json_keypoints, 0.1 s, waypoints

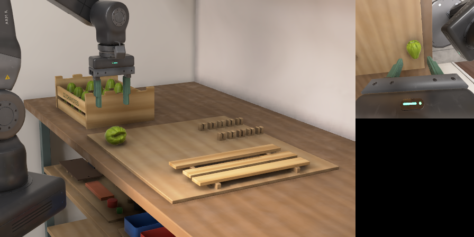R 323 -175 126, 0 0 -100, -76 65 0, 65. Camera -1004 -939 505, 88 38 -27, 40 -92 1
{"arm": {"points": [323.4, -174.8, 245.9, 355.9, -202.9, 126.0, 291.1, -147.1, 125.8]}}

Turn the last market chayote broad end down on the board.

{"arm": {"points": [346.3, -146.5, 231.8, 365.9, -190.1, 113.7, 299.7, -135.9, 113.6]}}
